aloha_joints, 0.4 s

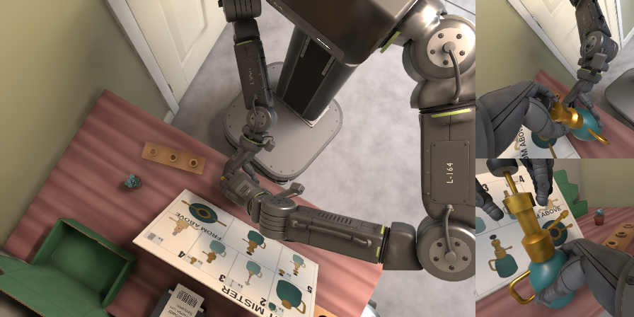R joints -3 2 -53 79 -68 -37 148, 396 105 42, 44 71 -54, 85 -53 0, 68, tips 15 -3 105, 19 77 106, 5 79 106, -9 77 102, -24 76 92. L joints 68 51 -99 109 92 -40 -44, 397 109 161, 0 1 -100, 3 100 1, 41, tips 13 -13 105, 19 -67 106, 3 -66 105, -11 -65 102, -24 -67 92. Torso joints 896. Base. Camera 471 153 1106, -12 -11 -99, -67 74 0
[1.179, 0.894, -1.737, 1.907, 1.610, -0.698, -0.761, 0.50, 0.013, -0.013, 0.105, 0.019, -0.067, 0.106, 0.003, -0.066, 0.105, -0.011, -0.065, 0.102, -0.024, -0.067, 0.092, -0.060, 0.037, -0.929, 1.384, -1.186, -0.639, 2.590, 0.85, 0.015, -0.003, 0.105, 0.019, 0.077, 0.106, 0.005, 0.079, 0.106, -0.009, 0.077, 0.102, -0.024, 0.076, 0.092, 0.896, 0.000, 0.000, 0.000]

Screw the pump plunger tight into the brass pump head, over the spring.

[1.109, 0.964, -1.715, 2.071, 0.993, -0.615, 0.119, 0.52, 0.013, -0.012, 0.104, 0.018, -0.067, 0.106, 0.003, -0.067, 0.105, -0.011, -0.066, 0.102, -0.023, -0.069, 0.092, -0.055, 0.036, -0.930, 1.371, -1.191, -0.629, 2.603, 0.66, 0.010, 0.042, 0.100, 0.017, 0.050, 0.103, 0.004, 0.065, 0.105, -0.009, 0.071, 0.103, -0.024, 0.076, 0.092, 0.895, 0.000, 0.000, 0.000]
